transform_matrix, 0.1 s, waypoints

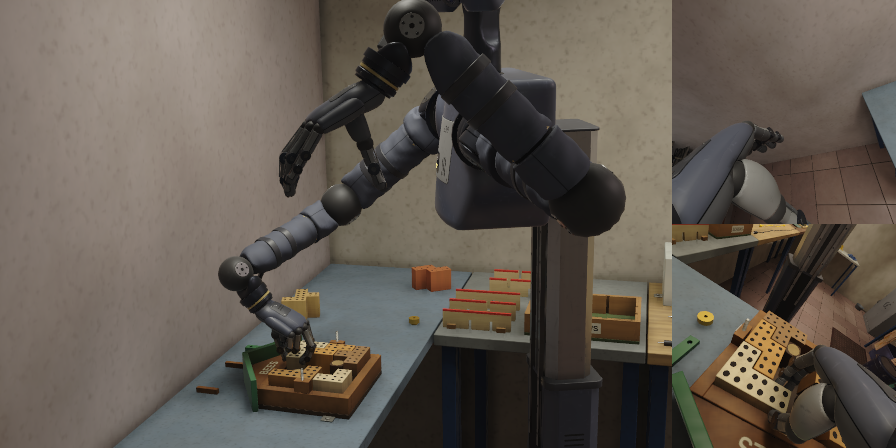R 424 -139 68, -6 -12 -99, -92 38 1, 25, tips 15 25 124, 24 66 125, 7 66 125, -10 43 56, -22 41 51. L 354 495 568, 0 0 -100, -100 0 0, 96, tips 15 12 123, 21 -106 124, 4 -106 125, -13 -107 122, -28 -104 102. Base. Camera 410 1638 797, -5 -97 -24, -100 6 -4
right matrix: -0.375 -0.925 -0.060 0.424 -0.917 0.380 -0.120 -0.139 0.133 0.010 -0.991 0.068; gripper: 0.025; thumb: 0.015 0.025 0.124; index: 0.024 0.066 0.125; middle: 0.007 0.066 0.125; ring: -0.010 0.043 0.056; little: -0.022 0.041 0.051
left matrix: -0.001 -1.000 0.000 0.354 -1.000 0.001 0.000 0.495 0.000 0.000 -1.000 0.568; gripper: 0.096; thumb: 0.015 0.012 0.123; index: 0.021 -0.106 0.124; middle: 0.004 -0.106 0.125; ring: -0.013 -0.107 0.122; little: -0.028 -0.104 0.102
base: 0.000 0.000 0.000

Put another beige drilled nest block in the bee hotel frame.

right matrix: -0.375 -0.925 -0.061 0.424 -0.917 0.380 -0.121 -0.139 0.135 0.010 -0.991 0.069; gripper: 0.029; thumb: 0.015 0.023 0.124; index: 0.024 0.069 0.125; middle: 0.007 0.068 0.125; ring: -0.010 0.044 0.056; little: -0.021 0.040 0.052
left matrix: -0.001 -1.000 0.000 0.354 -1.000 0.001 0.000 0.495 0.000 0.000 -1.000 0.567
